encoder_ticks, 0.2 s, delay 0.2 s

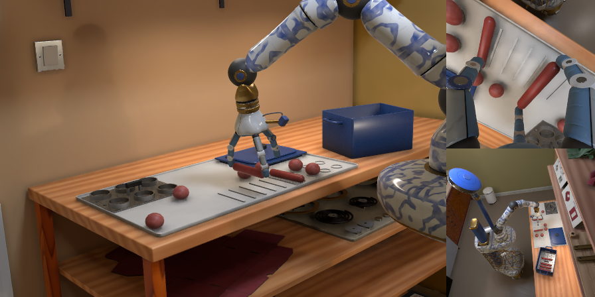R joints -26 42 4 87 -14 57 -51, 525 206 79, 0 -17 -98, 4 98 -17, 133, tips 0 -75 148, 66 34 148, -66 33 148. Torso joints 580. Base. Camera -552 1282 505, 72 -64 -25, -67 -74 -4
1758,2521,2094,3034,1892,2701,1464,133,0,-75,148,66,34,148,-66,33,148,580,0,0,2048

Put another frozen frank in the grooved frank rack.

1864,2438,2076,3114,1893,2690,1384,118,0,-75,148,54,31,150,-54,31,150,580,0,0,2048
